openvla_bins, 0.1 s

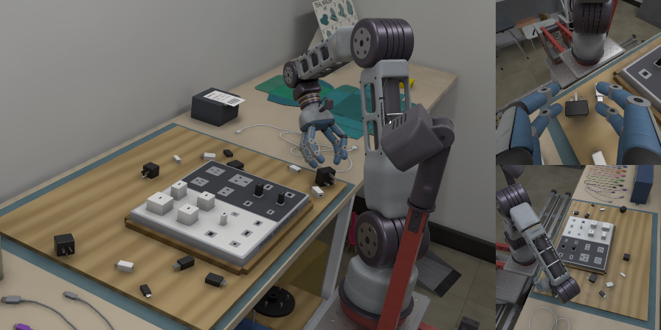R 212 -17 1645, 27 93 -26, -88 12 -47, 54, tips 18 -35 147, 18 35 147, -18 35 146, -18 -35 147. Base. Camera 789, 11 -89 -45

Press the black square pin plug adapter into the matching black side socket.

128 128 129 129 127 128 113 128 128 128 128 128 128 128 128 128 128 128 128 128 128 128
